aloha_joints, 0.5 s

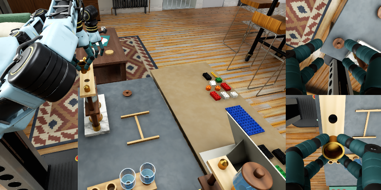R joints 125 15 -85 98 126 -99 87, 332 13 370, 0 -2 -100, 100 0 0, 11, tips 19 -14 130, 19 13 130, -19 13 130, -19 -13 130. L joints 111 85 -97 119 -82 102 -25, 381 363 230, 0 0 -100, 50 -87 0, 33, tips 18 25 131, 19 -25 131, -19 -25 131, -19 24 131. Torso joints 583. Base. Camera 405 -601 731, 20 72 -67, 97 -25 2
[1.934, 1.483, -1.685, 2.077, -1.424, 1.774, -0.444, 0.30, 0.018, 0.025, 0.131, 0.019, -0.025, 0.131, -0.019, -0.025, 0.131, -0.019, 0.024, 0.131, 2.189, 0.267, -1.486, 1.708, 2.199, -1.734, 1.517, 0.10, 0.019, -0.014, 0.130, 0.019, 0.013, 0.130, -0.019, 0.013, 0.130, -0.019, -0.013, 0.130, 0.583, 0.000, 0.000, 0.000]

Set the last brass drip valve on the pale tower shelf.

[1.934, 1.485, -1.685, 2.078, -1.424, 1.773, -0.444, 0.30, 0.018, 0.025, 0.131, 0.019, -0.025, 0.131, -0.019, -0.024, 0.131, -0.019, 0.024, 0.131, 2.122, 0.189, -1.539, 1.739, 2.120, -1.617, 1.572, 0.00, 0.019, -0.004, 0.126, 0.019, -0.005, 0.121, -0.019, -0.003, 0.122, -0.019, 0.004, 0.122, 0.583, 0.000, 0.000, 0.000]
